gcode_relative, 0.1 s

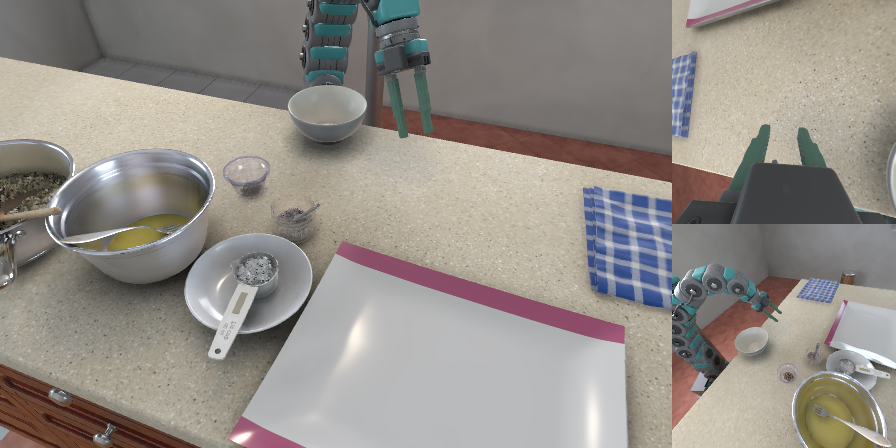R 459 147 981, 52 18 -84, -41 -81 -42, 34. Camera 1117 -28 1402, -72 4 -70, 6 100 -1

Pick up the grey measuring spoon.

G91 G1 X11.6 Y-14.0 Z2.3 A-5.4 B-1.0 C2.5 S21.8
